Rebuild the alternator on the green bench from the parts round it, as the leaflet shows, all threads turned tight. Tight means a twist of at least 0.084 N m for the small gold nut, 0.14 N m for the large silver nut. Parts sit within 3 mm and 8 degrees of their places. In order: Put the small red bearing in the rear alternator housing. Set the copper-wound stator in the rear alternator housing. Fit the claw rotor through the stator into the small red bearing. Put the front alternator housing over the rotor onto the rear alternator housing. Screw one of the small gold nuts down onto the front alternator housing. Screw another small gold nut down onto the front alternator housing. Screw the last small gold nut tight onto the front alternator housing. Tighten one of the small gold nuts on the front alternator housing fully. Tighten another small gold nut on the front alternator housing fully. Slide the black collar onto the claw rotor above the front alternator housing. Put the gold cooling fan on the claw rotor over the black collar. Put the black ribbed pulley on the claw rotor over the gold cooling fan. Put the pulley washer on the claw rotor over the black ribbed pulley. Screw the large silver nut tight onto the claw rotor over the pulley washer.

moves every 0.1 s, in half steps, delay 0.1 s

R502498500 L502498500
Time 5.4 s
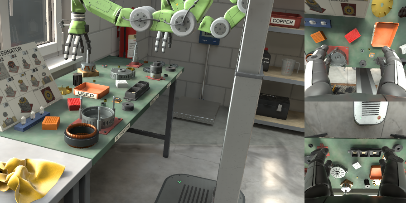C521 R521592688500600500473500404126t518426647i518574647m482574647r482426647e589557665 L423592617500600500527500596126t518574647i518426647m482426647r482574647e495544593

R502494500 L502492500
R502480500e498482500 L502480500e498482500
R502466500e498468500 L502466500e498468500
R504462499e498462500 L504460499e500462500
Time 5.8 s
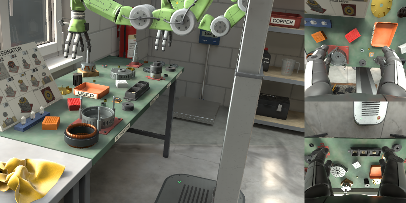C521 R520588688500600500473500404126t518426647i518574647m482574647r482426647e589553666 L423588617500600500527500596126t518574647i518426647m482426647r482574647e495541593

R504470499e500470500 L504468499e500468500
R502484500e498484500 Le498482500
L502496498
hold
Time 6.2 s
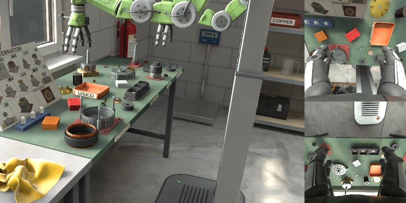C521 R521584688500600500473500404126t518426647i518574647m482574647r482426647e589549665 L423584617500600500527500596126t518574647i518426647m482426647r482574647e495536593

L502498500
hold
Lt500498500i500502500m500502500r500498500
R494498499 L509498504500502500500t500492500i500508500m500508500r500492500
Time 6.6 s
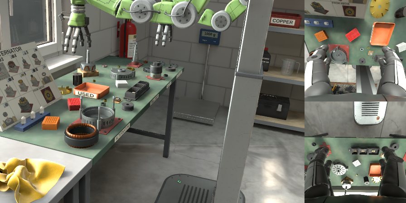C521 R521584688500600500473500404126t518426647i518574647m482574647r482426647e589549665 L423584617500600500527500596126t518574647i518426647m482426647r482574647e495536593

R478498502500498502500 L517498513500506500500t500488500i500512500m500512500r500488500
R457500509 L528498527500514500500t500489500i500511500m500511500r500489500
R437500513500496500500 L540498539500518500500t500491500i500511500m500511500r500489500
R421498514500494500500 L553500551500522500500t500494500i500511500m500511500r500489500
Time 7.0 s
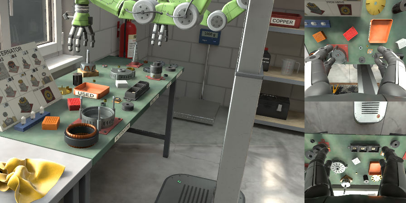C521 R511584690500600500475500403126t518426647i518574647m482574647r482426647e580549669 L429584623500600500536500593104t518560647i518440647m482440647r482560647e499538595

R412498518500494502500 L561500557500526500500t500496500i500511500m500511500r500489500
R422500528500494502500 L563500559500528500500t500495500i500511500m500511500r500489500
R444502536500492502500 L563498559502528498500t500493500i500511500m500511500r500489500
R478506551500492502500 L559498551502526498500t500492500i500511500m500511500r500489500
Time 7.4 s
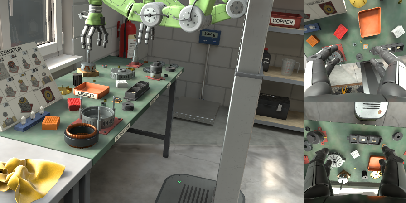C521 R495584696501600500480500402126t518426647i518574647m482574647r482426647e563548674 L442584636499600500554500584084t518553647i518453647m482453647r482547647e508540599

R507512566500492502500 L552498545500522498500t500492500i500512500m500512500r500488500
R532516575500492502500 L537498531500516500500t500491500i500512500m500512500r500488500
R545516583502492502500 L524498520500510500500t500491500i500505500m500505500r500495500
R550516586502492502500 L512498508t500491500i500505500m500505500r500495500
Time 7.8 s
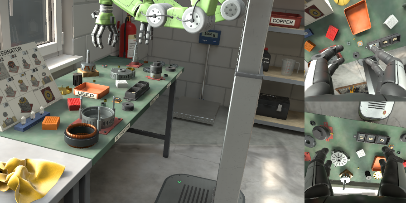C521 R500588713500600499486499401126t518426647i518574647m482574647r482426647e563550677 L450583643499600500565501576061t518543647i518466647m482466647r482534647e513541601

R550518584502492502500 Lt500490500
R547518582502492500500 L500500498t500497499i500507499m500507499r500493499
R547516582502492500500 Lt500487497i500522494m500522494r500478494
R546514574502494500500 Lt500497500i500501500m500501500r500499500
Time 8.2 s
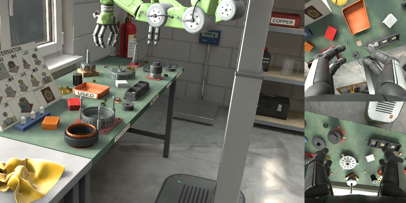C521 R510592731500600499493499400126t518426647i518574647m482574647r482426647e565551682 L450584644500600500565500576044t518534646i518473646m482473646r482527646e512540601

R540512565502494500500 Li500495501m500495501r500505501
R530508545
R518504527502498500500
R508502511
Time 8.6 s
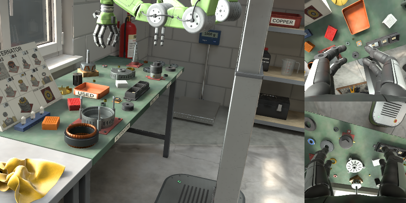C521 R517594743500600499496499400126t518426647i518574647m482574647r482426647e565552686 L451584644500600500565500576046t518532647i518469647m482469647r482531647e512540601

hold
R502496498
hold
hold
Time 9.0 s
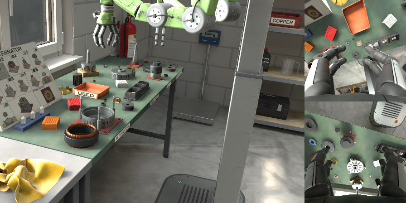C521 R517594743500600500496500400126t518426647i518574647m482574647r482426647e565552686 L451584644500600500565500576047t518532647i518469647m482469647r482531647e512540601

hold
L504498497
R503498495
L503498495
hold
R502498498
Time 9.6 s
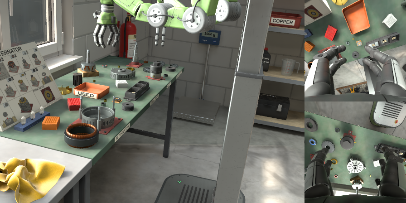C521 R517594743500600500496500400126t518426647i518574647m482574647r482426647e565552686 L451583643500600500565500576047t518532647i518469647m482469647r482531647e513540601

hold
B501499500
B504495500
B508488500
B513481499
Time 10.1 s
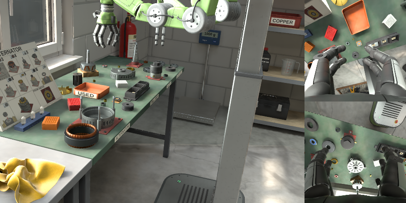C521 R516594745500600500496500400126t518426647i518574647m482574647r482426647e564552688 L450583645500600500565500576047t518532647i518469647m482469647r482531647e512540604

B517475499
B521469499
B525463499
B528458498
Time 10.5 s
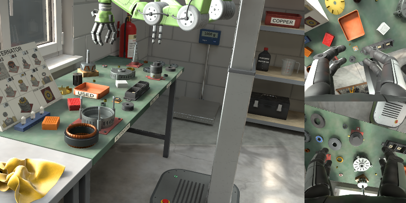C521 R511594761500600500495500400126t518426647i518574647m482574647r482426647e559552704 L445583661500600500565500576047t518532647i518469647m482469647r482531647e506540619

B531454498
B534451498
B536448498
B538445498
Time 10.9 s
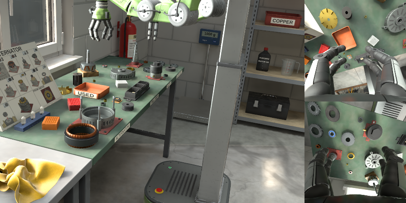C521 R504594786500600500495500400126t518426647i518574647m482574647r482426647e551552729 L437583687500600500565500576047t518532647i518469647m482469647r482531647e498540644

B539443498
B539442498
B539443498
B539444498
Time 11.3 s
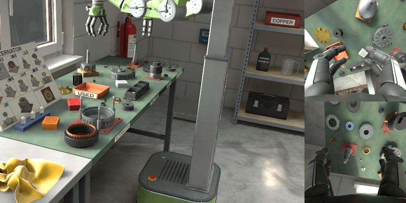C521 R495594816500600500494500400126t518426647i518574647m482574647r482426647e542552758 L427584718500600500566500575047t518532647i518469647m482469647r482531647e488540674

B537445498
B536447498
B534450498
B532454498
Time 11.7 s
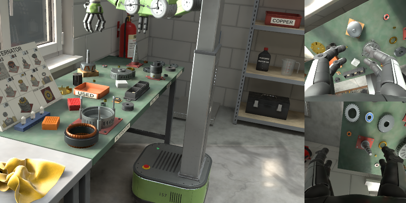C521 R487594844500600500493500400126t518426647i518574647m482574647r482426647e534552785 L419583746500600500566500575047t518532647i518469647m482469647r482531647e480540702

B529458498
B525463498
B521468499
B517474499
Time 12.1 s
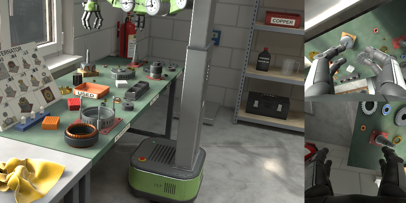C521 R482595864500600500493500400126t518426647i518574647m482574647r482426647e528552805 L413584766500600500567500574047t518532647i518469647m482469647r482531647e474540721

B514481499
B509487500
R501496494 B505493500
hold
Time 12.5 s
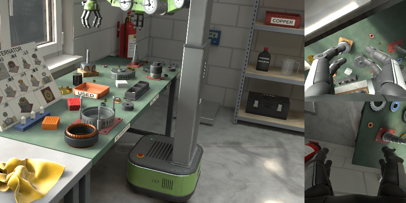C521 R479594871500600500493500400126t518426647i518574647m482574647r482426647e526552812 L410584774500600500567500574047t518532647i518469647m482469647r482531647e471540729

hold
hold
hold
hold
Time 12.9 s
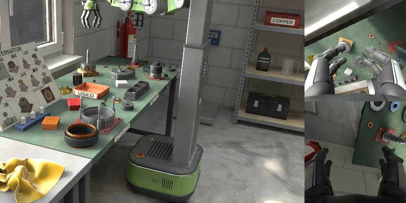C521 R480594870500600500493500400126t518426647i518574647m482574647r482426647e526552812 L411583773500600500567500574047t518532647i518469647m482469647r482531647e471540729

hold
hold
hold
hold
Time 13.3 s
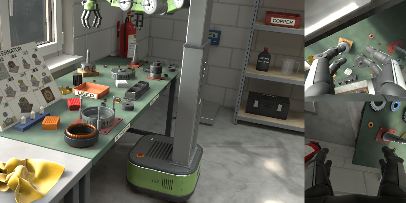C521 R480594871500600500493500400126t518426647i518574647m482574647r482426647e526552812 L410583773500600500567500574047t518532647i518469647m482469647r482531647e471540729

L506508499500502500500
L509522504500506500500
L516542511500510500500
L522560518500516500500
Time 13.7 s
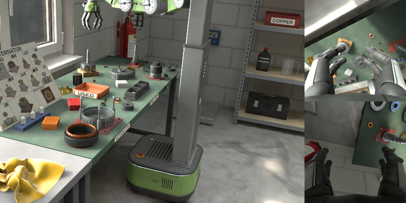C521 R480594871500600500493500400126t518426647i518574647m482574647r482426647e526552812 L412589775500600500570500571047t518532647i518469647m482469647r482531647e472543729

L529576523500520500500
L533584524502522500500
L533590524502522500500
L533590524502522502500
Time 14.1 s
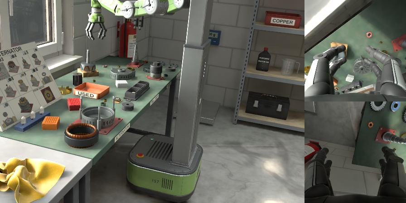C521 R480594871500600500493500400126t518426647i518574647m482574647r482426647e526552812 L419607780501600500581500559047t518532647i518469647m482469647r482531647e476553730

L534590526500522502500
L534590526500522502500
L534590526502524500500
L533588524502522500500
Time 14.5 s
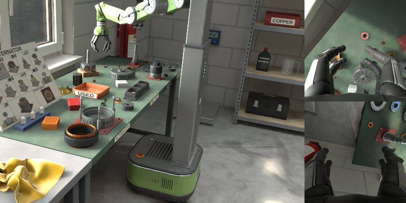C521 R480594871500600500493500400126t518426647i518574647m482574647r482426647e526552812 L426628787500600499590500544047t518532647i518469647m482469647r482531647e480560732

Re498498500 L529578521502520502500e508526511
L524566518502516502500
L519546513502512502500
L512526508
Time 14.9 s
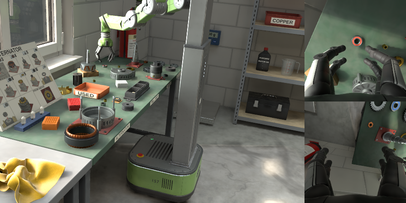C521 R480594871500600500493500400126t518426647i518574647m482574647r482426647e526552812 L431642791500600500595500533047t518532647i518469647m482469647r482531647e481564734

L507512503502502500500
L502502500
hold
hold
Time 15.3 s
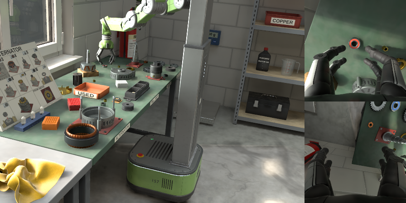C521 R480594871500600500493500400126t518426647i518574647m482574647r482426647e526552812 L432644791500600500595500532047t518532647i518469647m482469647r482531647e481564734

L502504498
L500508500
L498516500
L498522500
L500524498
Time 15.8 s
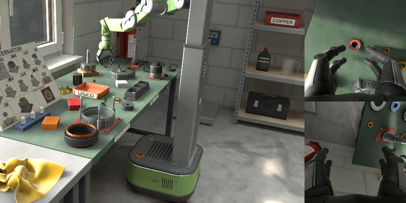C521 R480594871500600500493500400126t518426647i518574647m482574647r482426647e526552812 L431647792500600500595500532047t518532647i518469647m482469647r482531647e480564736

L500518500
L502512500
L502506498
hold
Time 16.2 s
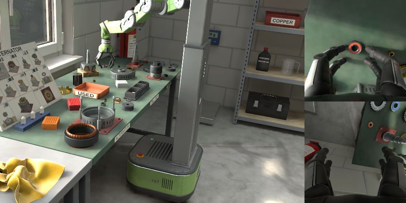C521 R480594871500600500493500400126t518426647i518574647m482574647r482426647e526551812 L431651792500600500595500532047t518532647i518469647m482469647r482531647e479564736

L502502498
hold
hold
Lt500495500i500505500m500505500r500495500
hold
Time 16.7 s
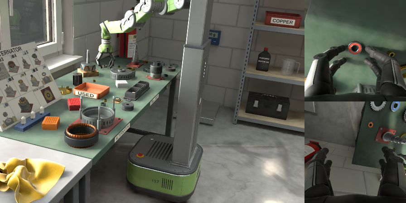C521 R480594871500600500493500400126t518426647i518574647m482574647r482426647e526552812 L431651792500600500595500532046t518531647i518469647m482469646r482531647e479564737

Lt500495500
Lt500495500i500505500m500505500r500495500
Lt500495500i500505500m500505500r500495500
Lt500495500i500505500r500495500
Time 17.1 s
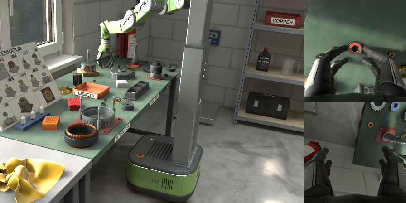C521 R480594871500600500493500400126t518426647i518574647m482574647r482426647e526552812 L431651792500600500595500532033t518524647i518475647m482474646r482526647e479564737

Lt500499500i500501500m500505500r500495500
Lm500505500r500495500
L503502495498500500500r500495500
Lm500505500r500495500
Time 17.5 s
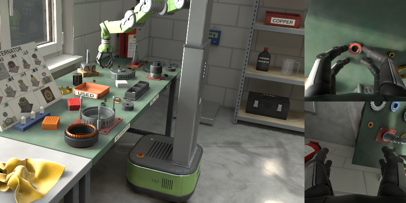C521 R480594871500600500493500400126t518426647i518574647m482574647r482426647e526552812 L431651792500600500595500532033t518524647i518475647m482480646r482520646e479564737

Lm500505500r500495500
Lr500495500
Lm500505500r500495500
Lm500505500r500495500
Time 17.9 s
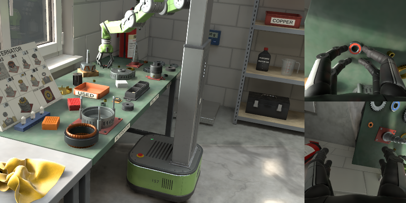C521 R480594871500600500493500400126t518426647i518574647m482574647r482426647e526552812 L431651792500600500595500532033t518524647i518475647m482485646r482515647e479564737

Lr500495500
Lm500505500r500495500
Lm500505500r500495500
Lm500505500r500495500
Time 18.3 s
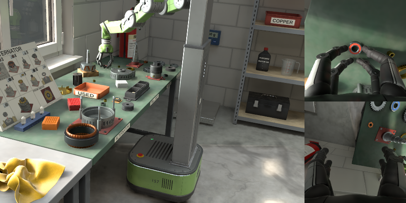C521 R480594871500600500493500400126t518426647i518574647m482574647r482426647e526552812 L431651792500600500595500532033t518524647i518475647m482490647r482510647e479564737

Lm500505500r500495500
Lt500497499i500504499m500503499r500497499
Lt500490497i500513496m500511494r500490495
Lt500484495i500522493m500518490r500482490
L502498498t500483494i500524491m500521488r500479488
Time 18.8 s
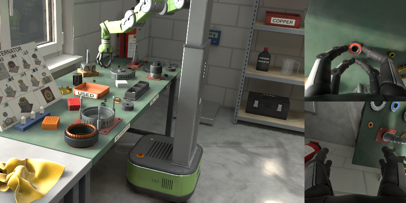C521 R480594871500600500493500400126t518426647i518574647m482574647r482426647e526552812 L431651792500600500595500532030t518522646i518476646m482494645r482506646e479564737

L502492498t500483494
L502476498500502500500t500486495i500520493m500517491r500483491
L502456498500504500500t500491497i500513496m500510495r500490495
L502440498500504500500t500493498i500510498m500508497r500492497
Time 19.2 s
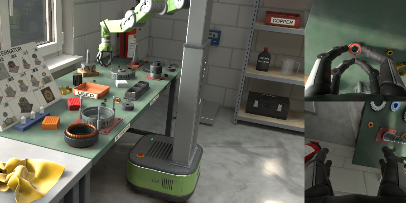C521 R480594871500600500493500400126t518426647i518574647m482574647r482426647e526551812 L431646792500600500595500530029t519522646i518477646m482495645r482505645e480563735

L502430498500504500500t500492498i500512497m500509496r500491496
L502438498500506500500t500490497i500514496m500512495r500488495
L500456498t500488496i500517494m500514493r500486493
L500474498t500486495i500520493m500516491r500484491
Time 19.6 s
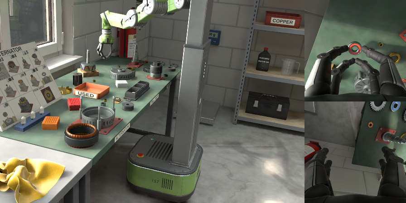C521 R480594871500600500493500400126t518426647i518574647m482574647r482426647e526551812 L431634792499600500596501527030t519522647i518476646m482494646r482506646e482562734

Lt500485494i500522492m500518490r500482490
Lt500483494i500524492m500520489r500480489
Li500524491
L502498498t500484494
B499501500
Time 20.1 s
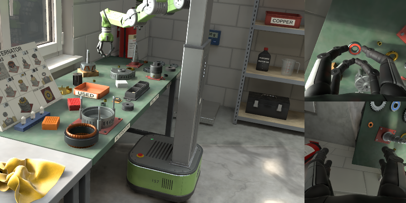C521 R480594871500600500493500400126t518426647i518574647m482574647r482426647e526552812 L431632792500600500596500527029t519521646i518477646m482495645r482505645e482561734

L502498498500502500500 B497505500
L502498498 B494511500
B490517499
B487522499
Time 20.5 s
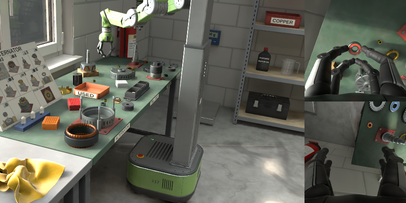C521 R480595868500600499493499400126t518426647i518574647m482574647r482426647e527551807 L432633789500600499597500526029t519521646i518477646m482495645r482505645e483561729

B484527500
Lt500489496i500517494m500513493r500486493 B481533500
Lt500493498i500511498m500508497r500492497 B478538499
B476541498
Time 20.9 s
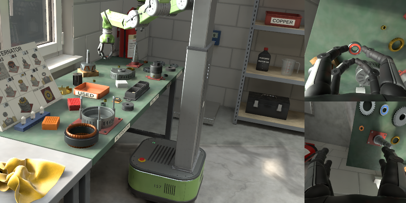C521 R484594853500600500493500400126t518426647i518574647m482574647r482426647e531551791 L436632774500600499597500526029t519522646i518476646m482495645r482505645e487561713

Li500511497r500492496 B474545499
B472549499
B470552499
B468555499
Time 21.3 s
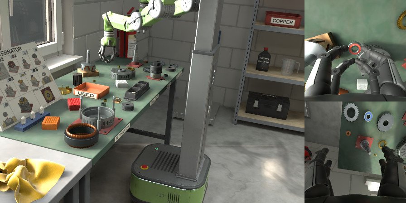C521 R490594830500600500492500400126t518426647i518574647m482574647r482426647e537551767 L441632752500600499597500526030t519522647i518476647m482494646r482506646e492561689

B466558499
B465560498
B465560498
B464561499
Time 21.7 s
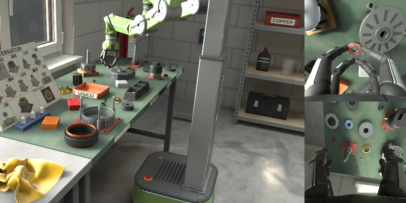C521 R497594801500600500492500400126t518426647i518574647m482574647r482426647e544551738 L448632722500600500597500525030t519522647i518476647m482494646r482506646e498561660

B463563499
B464562498
B465561498
B465560499
